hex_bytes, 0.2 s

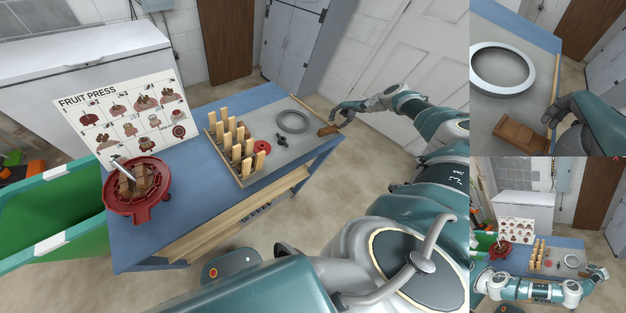R 476 515 551, -12 99 -4, -33 0 94, 39, tips 15 20 124, 23 74 125, 6 74 125, -10 40 66, -22 39 60. Base. Head -18 55. Camera 589, 0 82 57, 100 0 0

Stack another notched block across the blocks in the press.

7E280189480080080098B800800800800800800800800800800800800800800800800800800800800
